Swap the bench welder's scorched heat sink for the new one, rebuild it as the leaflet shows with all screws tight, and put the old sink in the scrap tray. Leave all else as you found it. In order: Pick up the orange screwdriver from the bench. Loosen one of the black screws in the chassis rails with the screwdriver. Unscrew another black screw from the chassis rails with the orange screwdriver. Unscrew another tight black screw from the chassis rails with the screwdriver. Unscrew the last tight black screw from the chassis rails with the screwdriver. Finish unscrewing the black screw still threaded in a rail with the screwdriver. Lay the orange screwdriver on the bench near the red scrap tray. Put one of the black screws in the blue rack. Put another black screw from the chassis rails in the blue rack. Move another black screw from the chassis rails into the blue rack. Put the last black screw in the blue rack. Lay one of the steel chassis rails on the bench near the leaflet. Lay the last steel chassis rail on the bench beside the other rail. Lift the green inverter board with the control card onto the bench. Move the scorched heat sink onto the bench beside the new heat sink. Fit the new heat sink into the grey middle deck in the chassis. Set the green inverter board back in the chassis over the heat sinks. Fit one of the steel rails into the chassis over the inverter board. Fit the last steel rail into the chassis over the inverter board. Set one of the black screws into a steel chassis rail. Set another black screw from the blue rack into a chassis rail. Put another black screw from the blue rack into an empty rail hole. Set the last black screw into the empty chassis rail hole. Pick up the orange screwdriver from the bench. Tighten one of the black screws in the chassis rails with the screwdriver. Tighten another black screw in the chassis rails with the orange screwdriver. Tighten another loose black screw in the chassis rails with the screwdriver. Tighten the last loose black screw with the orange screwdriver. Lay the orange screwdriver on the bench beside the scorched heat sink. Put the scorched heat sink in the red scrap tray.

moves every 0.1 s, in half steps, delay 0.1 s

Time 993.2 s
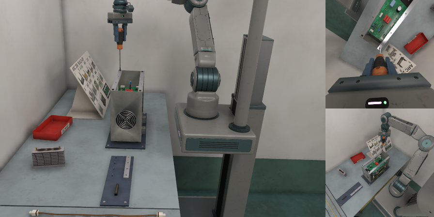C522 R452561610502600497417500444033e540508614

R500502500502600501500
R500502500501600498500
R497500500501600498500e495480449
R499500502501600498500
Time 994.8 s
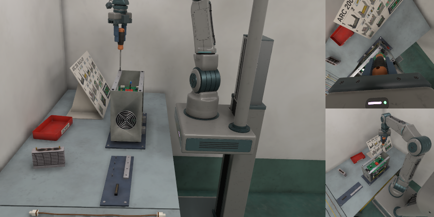C522 R452561609498600502582500557033e537498585

R502502501500600500500
R501502498500600500500
R501502498500600500500
R501502498500600500500
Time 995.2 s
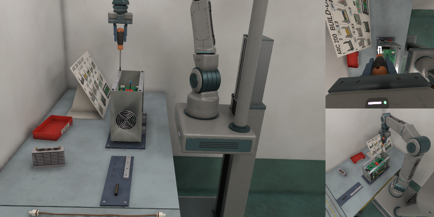C522 R452561610500600502599500485033e536497583

R500502500500594500500
R500502500500558500500
R500502500500520500500
hold
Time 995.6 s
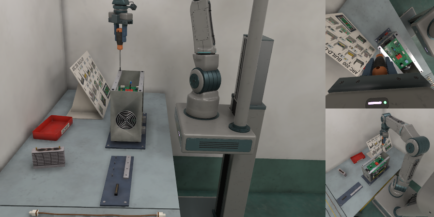C522 R452561610501600502582500443033e536497582

hold
R499498502
R499496502
R500492500
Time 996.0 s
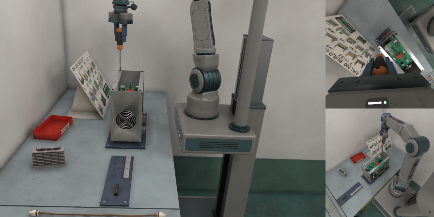C522 R452560610501600502582500443033e536497582

R501490498
R502490497
R501490496500494500500
R500494497500458500500e504502508
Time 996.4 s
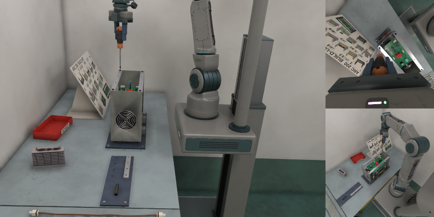C522 R453558609501600502586500448033e536497581

R501498498500422500500
R502500501498406499500
R501500498498402499500
R500500500500402500500
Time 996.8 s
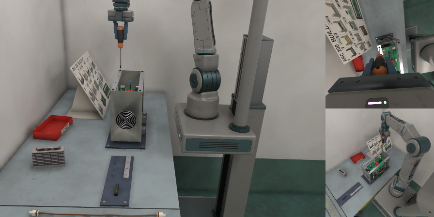C522 R453558609500600502600500507033e537498583

R499500502500402500500
R500500500500402500500e503500512
R498500499500402500500
R500500503500402500500
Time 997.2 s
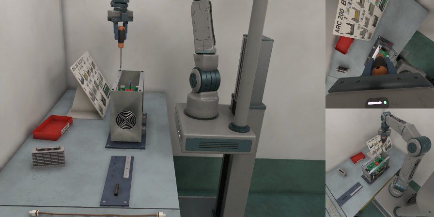C522 R453558609498600501569500572033e538498585

R499500502500400500500
R499500502500402500500
R500498500500402500500e505504516
R500498500500402500500
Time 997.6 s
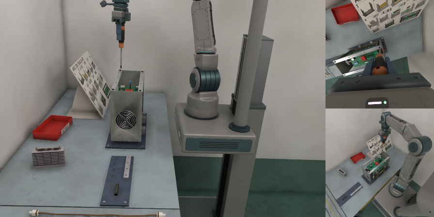C522 R453558609498600500492500600033e538498587

R500498500500402500500
R500500500500402500500
R500500500500402500500e506506526
R500500500500402500500
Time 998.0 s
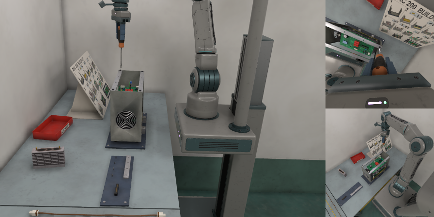C522 R453558609499600499433500575033e539499591

R499500502500402500500
R500500500500402500500e506512539
R501500498500402500500
R502500501500402500500
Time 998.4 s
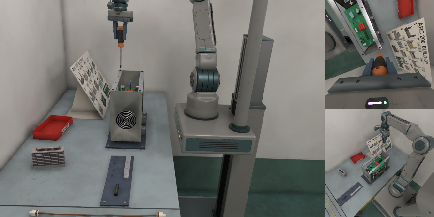C522 R453558610500600498400500510033e540502600

R500500500500402500500
R501500498500402500500e502526561
R502500501500402500500
R502500501498402499500
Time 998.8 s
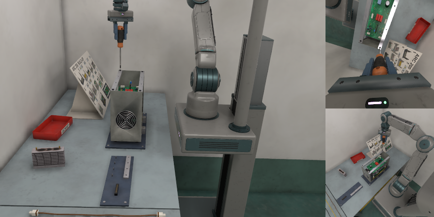C522 R453558610502600499426500433033e541507612

R501500498498408499500
R501500498499444502500
R500498500499480502500
hold
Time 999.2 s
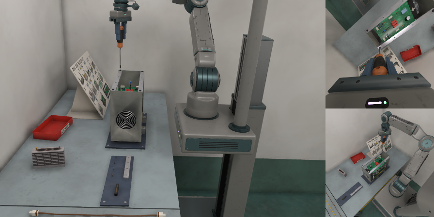C522 R453558610502600499454499411033e540512619

R498500499
hold
hold
R501500498
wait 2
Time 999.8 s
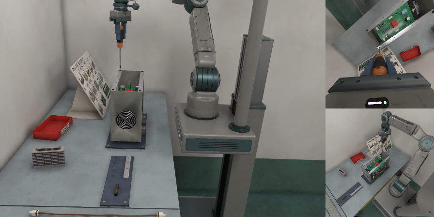C522 R453558609502600498454499411033e540511619

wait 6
R500504500
R497508500
R497508500
R500508500
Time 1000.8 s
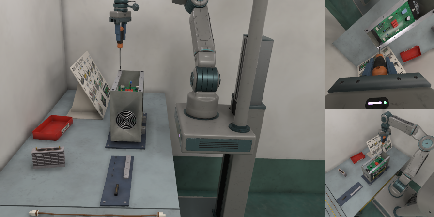C522 R452560610502600498454499411033e540512620

R500506500
R500504500500502500500
R497504500502516501500
R498502499502530501500
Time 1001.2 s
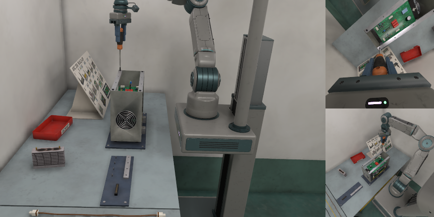C522 R453561609502600498452500412033e540511619

R497502500502536501500
R497502500500540500500
R498502499500564500500
R498502499502588501500
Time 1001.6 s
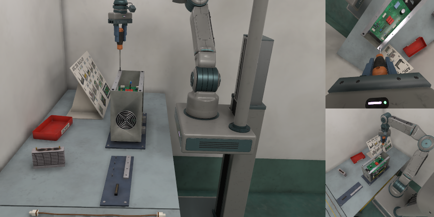C522 R453561609502600497422500437033e540508613

R500500497502598501500
R498500499500600500500
R498500499501600498500
R497500500501600498500
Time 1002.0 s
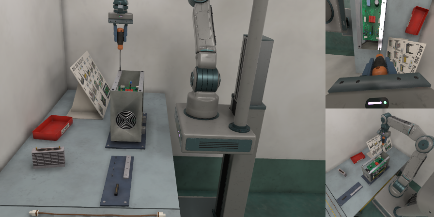C522 R453561609500600497400500497033e540502600

R500502500500600500500
R500502500500600500500e495490466
R500502500501600498500
R500502500500600497500
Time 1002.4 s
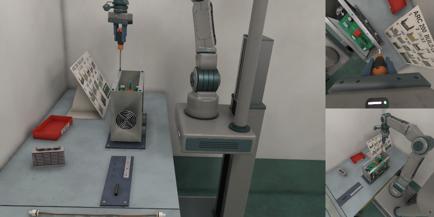C522 R453561609498600498425499567033e539499592

R502504501498600499500
R502504501500600500500
R502504501500600497500
R500504503500600497500e494502498
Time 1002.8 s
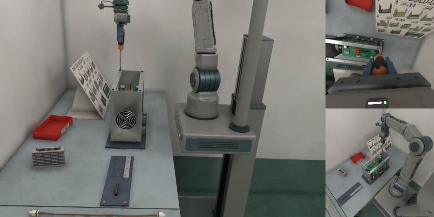C522 R452561609497600501501499600033e538498586

R503504502498600499500
R503502502498600499500
R503502500500600497500
R503502500500600497500
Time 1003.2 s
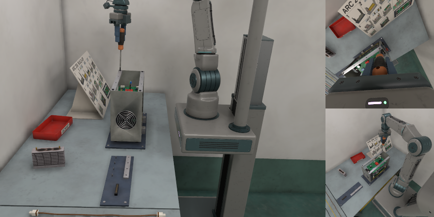C522 R452561609498600502570500572033e537498584

R503502500498602499500
R502502501498602499500
R500502500498600499500
R501502498498600499500e498500503
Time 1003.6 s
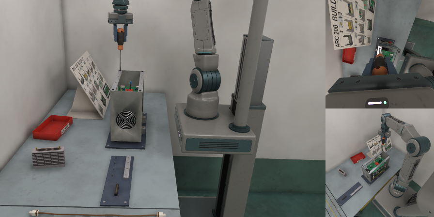C522 R452561609499600503599500513033e536498582

R503502500500600500500
R502502501497594500500
R500502500498558499500
R500502500500520500500
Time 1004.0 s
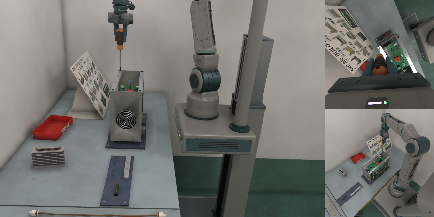C522 R453561610501600502584500446033e536498582

hold
R500502500
hold
R498498499
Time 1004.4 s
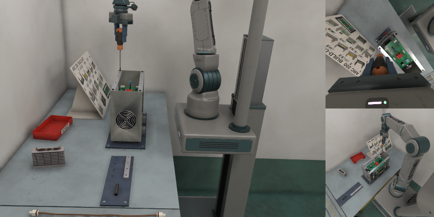C522 R453561610501600502582500443033e536497582

R500494500
R500492500
R500492500
R500490497
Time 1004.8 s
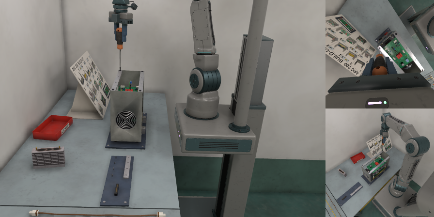C522 R453560610501600502582500443033e536497582

R502490494500492500500
R502494497500458500500
R501498498500422500500
R500500500500406500500
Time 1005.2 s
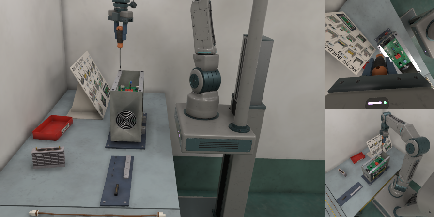C522 R453558609500600502593500462033e537497581

R500500500500402500500
R500498500501402498500e502502514
R499498502501402498500
R500500503500402500500
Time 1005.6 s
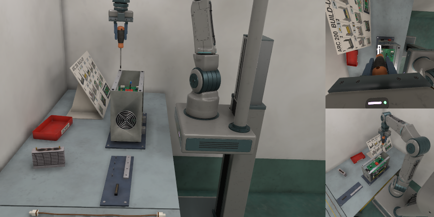C522 R453558609499600503594500534033e537498583

R501500498500402500500
R501500498500402500500
R500500500500402500500
R500500500500402500500e502502514
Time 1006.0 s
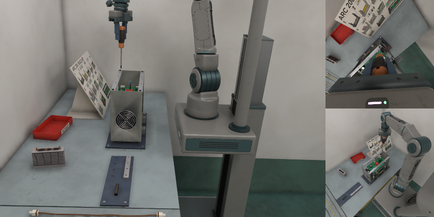C522 R453558609498600501546500589033e538498584

R500500500500402500500
R499500502500402500500
R500500500500402500500
R500500500500402500500
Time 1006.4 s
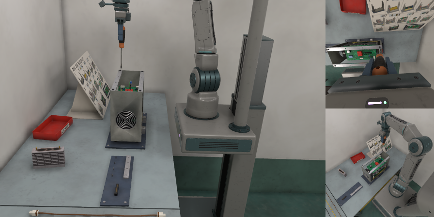C522 R453558609498600499465500594033e538498587

R500500500500402500500e503504522
R500500500500402500500
R502500501500402500500
R501500498500400500500e508508530
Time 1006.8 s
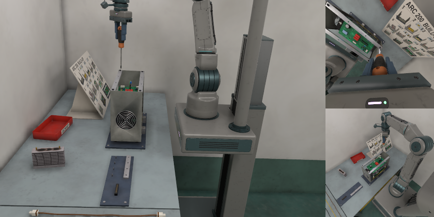C522 R453559609499600498416500554033e539499591

R500500500500402500500
R500500503500402500500
R501500498500402500500e506516546
R501500498500402500500
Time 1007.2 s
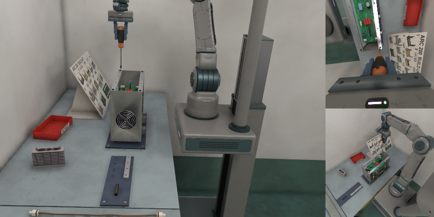C522 R453559610501600498402500482033e541502600

R500500500500402500500
R500498500500402500500
R500498500499408502500
R500498500499444502500
